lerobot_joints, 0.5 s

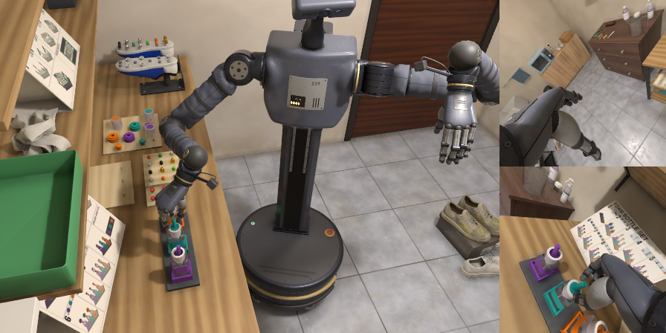R joints 20 47 -20 116 15 -95 63, 519 -365 141, 6 -4 -100, 79 -61 7, 13, tips 15 27 125, 15 67 126, 7 43 70, -10 40 61, -22 40 55. L joints 114 79 -69 118 92 -98 39, 421 354 471, 0 0 -100, -100 0 0, 96, tips 15 12 123, 21 -106 124, 4 -106 125, -13 -107 122, -28 -104 102. Torso joints 739. Base. Camera 1352 -10 1184, -73 -10 -68, -15 99 1
{"right_j1.pos": 19.5, "right_j2.pos": 46.6, "right_j3.pos": -20.0, "right_j4.pos": 116.5, "right_j5.pos": 15.3, "right_j6.pos": -94.8, "right_j7.pos": 63.4, "right_grip.pos": 14, "right_thumb_x.pos": 15.0, "right_thumb_y.pos": 27.0, "right_thumb_z.pos": 124.8, "right_index_x.pos": 15.2, "right_index_y.pos": 67.2, "right_index_z.pos": 125.6, "right_middle_x.pos": 6.8, "right_middle_y.pos": 43.3, "right_middle_z.pos": 70.3, "right_ring_x.pos": -9.9, "right_ring_y.pos": 40.5, "right_ring_z.pos": 61.5, "right_little_x.pos": -21.9, "right_little_y.pos": 39.9, "right_little_z.pos": 55.5, "left_j1.pos": 114.0, "left_j2.pos": 79.0, "left_j3.pos": -69.3, "left_j4.pos": 118.0, "left_j5.pos": 91.5, "left_j6.pos": -98.1, "left_j7.pos": 38.7, "left_grip.pos": 100, "left_thumb_x.pos": 15.0, "left_thumb_y.pos": 12.0, "left_thumb_z.pos": 123.1, "left_index_x.pos": 21.1, "left_index_y.pos": -105.7, "left_index_z.pos": 124.2, "left_middle_x.pos": 4.0, "left_middle_y.pos": -106.2, "left_middle_z.pos": 125.3, "left_ring_x.pos": -12.5, "left_ring_y.pos": -106.9, "left_ring_z.pos": 121.5, "left_little_x.pos": -28.1, "left_little_y.pos": -104.4, "left_little_z.pos": 102.2, "t1.pos": 739.2, "forward.pos": 0.0, "left.pos": 0.0, "turn_left.pos": 0.0}

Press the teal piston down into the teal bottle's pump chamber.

{"right_j1.pos": 21.7, "right_j2.pos": 46.8, "right_j3.pos": -19.1, "right_j4.pos": 117.9, "right_j5.pos": 16.9, "right_j6.pos": -98.0, "right_j7.pos": 62.4, "right_grip.pos": 13, "right_thumb_x.pos": 15.1, "right_thumb_y.pos": 27.3, "right_thumb_z.pos": 124.9, "right_index_x.pos": 15.0, "right_index_y.pos": 67.2, "right_index_z.pos": 125.5, "right_middle_x.pos": 6.6, "right_middle_y.pos": 43.5, "right_middle_z.pos": 73.3, "right_ring_x.pos": -9.9, "right_ring_y.pos": 40.3, "right_ring_z.pos": 65.0, "right_little_x.pos": -20.9, "right_little_y.pos": 39.0, "right_little_z.pos": 58.7, "left_j1.pos": 114.0, "left_j2.pos": 79.0, "left_j3.pos": -69.3, "left_j4.pos": 118.0, "left_j5.pos": 91.5, "left_j6.pos": -98.1, "left_j7.pos": 38.7, "left_grip.pos": 100, "left_thumb_x.pos": 15.0, "left_thumb_y.pos": 12.0, "left_thumb_z.pos": 123.1, "left_index_x.pos": 21.1, "left_index_y.pos": -105.7, "left_index_z.pos": 124.2, "left_middle_x.pos": 4.0, "left_middle_y.pos": -106.2, "left_middle_z.pos": 125.3, "left_ring_x.pos": -12.5, "left_ring_y.pos": -106.9, "left_ring_z.pos": 121.5, "left_little_x.pos": -28.1, "left_little_y.pos": -104.4, "left_little_z.pos": 102.2, "t1.pos": 739.2, "forward.pos": 0.0, "left.pos": 0.0, "turn_left.pos": 0.0}
